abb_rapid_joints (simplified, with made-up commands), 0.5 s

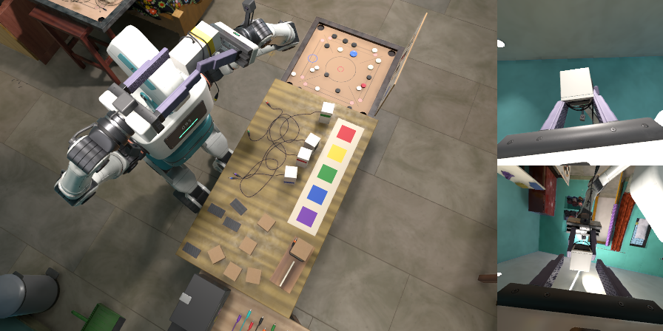R joints 156 28 -95 52 4 66 152, 300 -6 821, 0 100 -1, -100 0 0, 80. L joints 120 42 -55 96 -20 18 -23, 299 28 806, 0 -86 51, -100 0 0, 52. Torso joints 333. Base. Camera 719 -214 1416, -26 20 -95, 77 64 -7
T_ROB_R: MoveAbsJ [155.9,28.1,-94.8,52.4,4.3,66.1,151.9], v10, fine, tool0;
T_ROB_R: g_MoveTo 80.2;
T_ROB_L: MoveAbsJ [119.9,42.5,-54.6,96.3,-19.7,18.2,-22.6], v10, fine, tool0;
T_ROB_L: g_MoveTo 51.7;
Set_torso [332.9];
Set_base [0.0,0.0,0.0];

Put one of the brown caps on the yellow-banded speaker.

T_ROB_R: MoveAbsJ [151.4,33.8,-93.4,57.3,1.0,74.7,141.9], v200, fine, tool0;
T_ROB_L: MoveAbsJ [119.8,46.6,-56.1,96.0,-20.8,29.7,-22.8], v100, fine, tool0;
T_ROB_L: g_MoveTo 42.2;
